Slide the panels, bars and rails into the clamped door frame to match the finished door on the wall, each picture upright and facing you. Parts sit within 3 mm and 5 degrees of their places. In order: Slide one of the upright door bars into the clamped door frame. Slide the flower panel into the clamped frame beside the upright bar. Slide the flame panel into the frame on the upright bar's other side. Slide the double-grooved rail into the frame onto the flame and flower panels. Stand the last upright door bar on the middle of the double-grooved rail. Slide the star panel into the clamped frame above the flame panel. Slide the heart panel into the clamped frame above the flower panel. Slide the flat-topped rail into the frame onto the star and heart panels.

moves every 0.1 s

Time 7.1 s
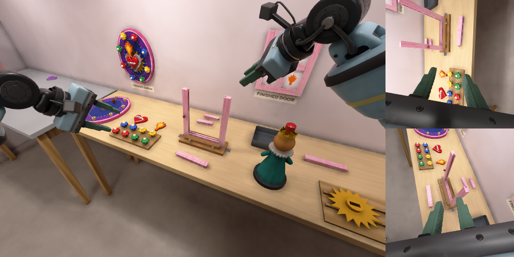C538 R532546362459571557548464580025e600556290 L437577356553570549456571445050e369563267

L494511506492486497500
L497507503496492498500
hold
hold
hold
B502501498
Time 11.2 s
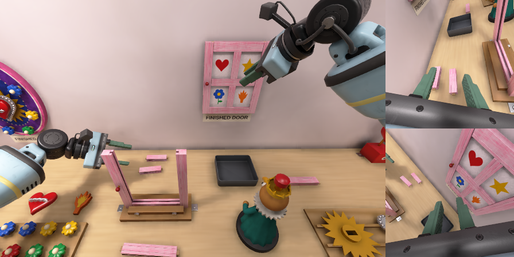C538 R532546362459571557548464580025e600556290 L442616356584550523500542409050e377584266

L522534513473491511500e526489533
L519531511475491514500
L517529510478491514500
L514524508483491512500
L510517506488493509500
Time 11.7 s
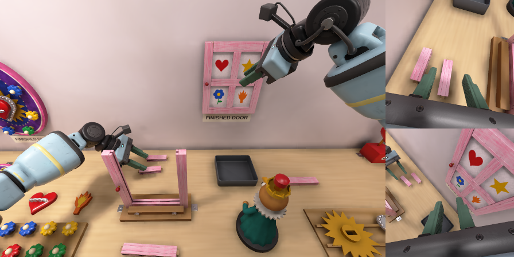C538 R532546362459571557548464580025e600556290 L452631362567574510511503401050e392580282

L505509503494496505500
hold
hold
hold
hold
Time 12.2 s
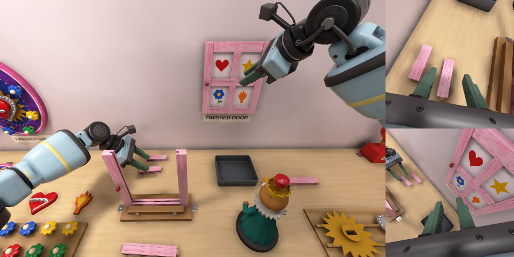C538 R532546362459571557548464580025e600556290 L453633362564576509513500401050e395579284

L503507502500501500500
L505514503
L505518502501501500500
L502517502
L500516501
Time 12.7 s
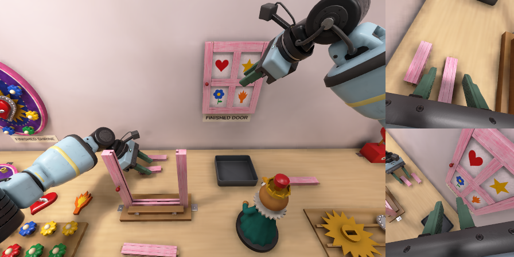C538 R532546362459571557548464580025e600556290 L454640363565576509512501401050e400582285

L501513500500500500500
L500508500
L500503500
hold
hold
hold
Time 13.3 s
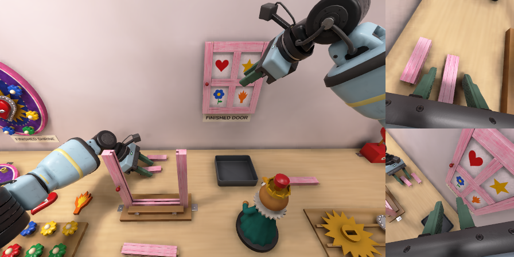C538 R532546362459571557548464580025e600556290 L455643363565576508512501401050e402584285

L499500500500500500460
L499500500500500500460
L500500500500500500460
L500500500500500500470
hold
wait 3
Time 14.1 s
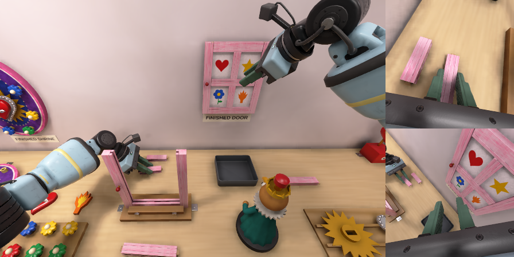C538 R532546362459571557548464580025e600556290 L454643363565576509512501401023e402584285

L500483500
L500465500
L500451500e482477501
L500447499
L500445500
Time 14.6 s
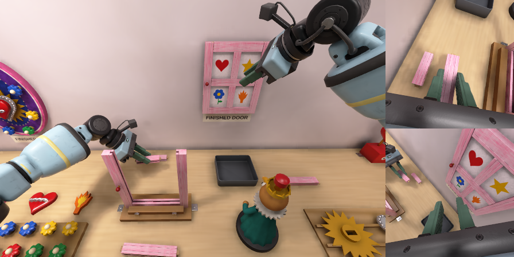C538 R532546362458571557548464580025e600556290 L454624363564576509512501401023e395575285

L500445500
L500444500
L501447498501501501500e494474503
L504455491508504508500e489474499
L508464483515508515500e485476495
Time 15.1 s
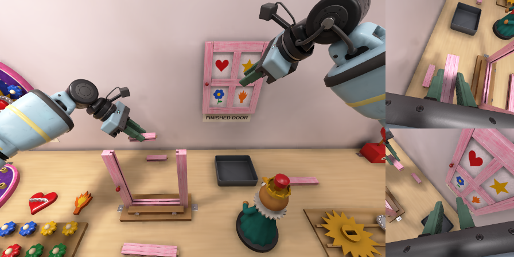C538 R532546362458571557548464580025e600556290 L455595362561579511509507401023e390562286

L511476475518511519500e485478494
L512483472518512521500
L513488471518514522500
L513492471518515521500
L512497471517516521500
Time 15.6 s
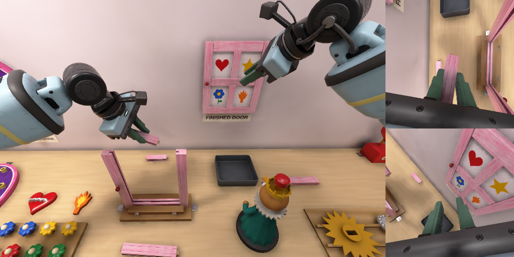C538 R532546362458571557548464580025e600556290 L461586347532590530477538410023e384551283

L511500472516517521500
L510503473515518521500
L509507473514519521500e506490504
L508512475514519521500e508492505
L507516477514519521500e509497506
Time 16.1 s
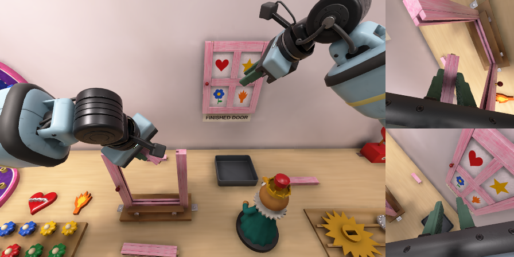C538 R532546362458571557548464580025e600556290 L467589332509586550433542439023e387547285

L505521479514519520500e509502506
L503526481514519520500e508506506
L500532484514520520500e508511505
L498535487514519520500e508513505
L497537491512517518500e507516504
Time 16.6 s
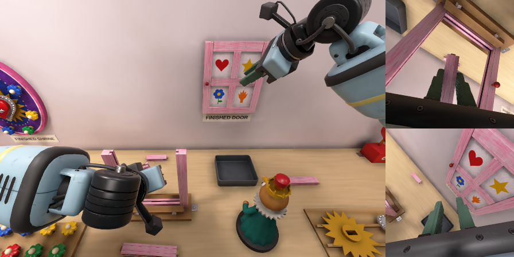C538 R532546362459571557548464580025e600556290 L467604323500571570405521479023e391551288

L497536495509516516500e507514503
L496531499505512514500
L497523501501508510500
L499512501500505505500
L500504500
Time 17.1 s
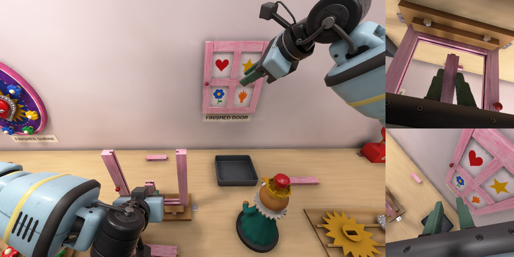C538 R532546362459571557548464580025e600556290 L466618322500565576400500500023e394556289

hold
hold
hold
L501504504500499501500
L502508507500498501500
L502509506500498501500
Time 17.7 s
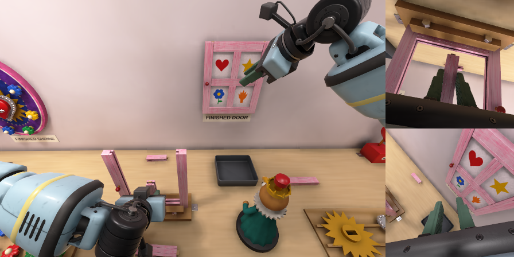C538 R532546362459571557548464580025e600556290 L466620324498565576400499499023e395557290

L501507503
L500506501
L500507500
L500508500
L500507500e503501501
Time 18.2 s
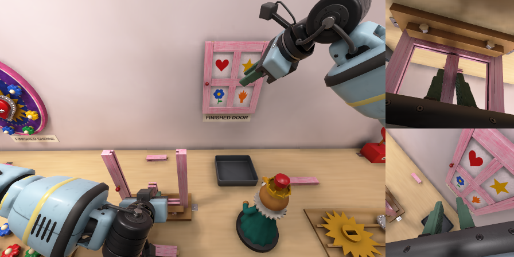C538 R532546362459571557548464580025e600556290 L467624324497565576400498498023e396560290

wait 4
L500500500500500500500
hold
hold
hold
L500500500500500500519
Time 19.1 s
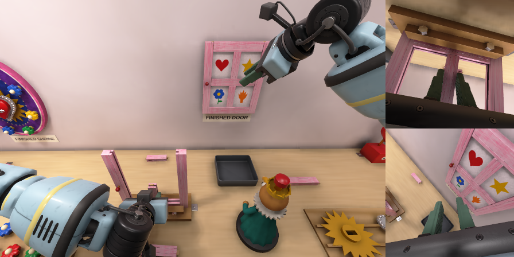C538 R532546362459571557548464580025e600556290 L466625324497565576400498498023e397560290

hold
L500501500
hold
hold
hold
